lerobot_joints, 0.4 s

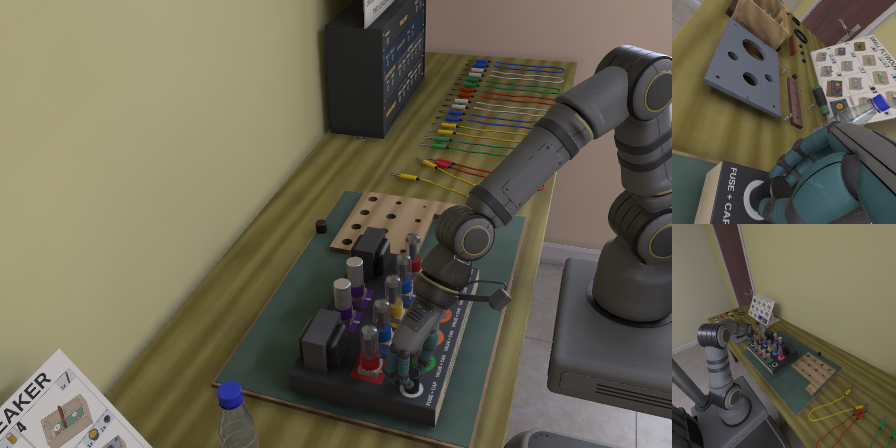R joints -28 12 18 113 14 20 -25, 356 351 83, -1 -1 -100, 52 85 -1, 16, tips 11 25 104, 18 52 105, 3 54 106. Torso joints 460. Base. Camera 194 988 781, 32 -77 -55, -94 -35 -5
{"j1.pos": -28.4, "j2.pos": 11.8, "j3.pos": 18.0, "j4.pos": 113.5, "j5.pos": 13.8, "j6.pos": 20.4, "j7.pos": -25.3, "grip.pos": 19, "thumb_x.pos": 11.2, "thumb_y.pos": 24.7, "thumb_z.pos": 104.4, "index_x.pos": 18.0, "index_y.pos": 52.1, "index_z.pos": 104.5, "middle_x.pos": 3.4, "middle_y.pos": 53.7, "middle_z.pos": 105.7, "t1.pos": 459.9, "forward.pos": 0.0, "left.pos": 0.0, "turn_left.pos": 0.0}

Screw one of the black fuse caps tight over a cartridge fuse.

{"j1.pos": -33.3, "j2.pos": 11.0, "j3.pos": 14.0, "j4.pos": 114.2, "j5.pos": 7.8, "j6.pos": 18.8, "j7.pos": -14.7, "grip.pos": 1, "thumb_x.pos": 13.6, "thumb_y.pos": 36.1, "thumb_z.pos": 101.4, "index_x.pos": 17.7, "index_y.pos": 47.3, "index_z.pos": 103.1, "middle_x.pos": 3.9, "middle_y.pos": 47.2, "middle_z.pos": 103.4, "t1.pos": 459.8, "forward.pos": -0.1, "left.pos": -0.1, "turn_left.pos": 0.0}
